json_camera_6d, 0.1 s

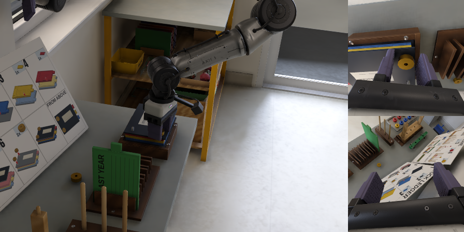R -379 -250 1104, 24 90 -36, -70 -10 -71, 94. L -40 40 1332, -7 85 51, -45 43 -78, 42. Base. Camera 794, 7 -86 -51
{"right": {"position": [-0.379, -0.250, 1.104], "rotation": [0.674, -0.422, -0.607, -0.700, -0.102, -0.707], "gripper": 0.094}, "left": {"position": [-0.040, 0.040, 1.332], "rotation": [0.889, 0.291, -0.354, -0.452, 0.431, -0.781], "gripper": 0.042}, "base": [0.000, 0.000, 0.000]}

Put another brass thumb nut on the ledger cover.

{"right": {"position": [-0.379, -0.250, 1.104], "rotation": [0.674, -0.422, -0.607, -0.700, -0.102, -0.707], "gripper": 0.094}, "left": {"position": [-0.040, 0.038, 1.331], "rotation": [0.897, 0.281, -0.341, -0.435, 0.429, -0.792], "gripper": 0.042}, "base": [0.000, 0.000, 0.000]}
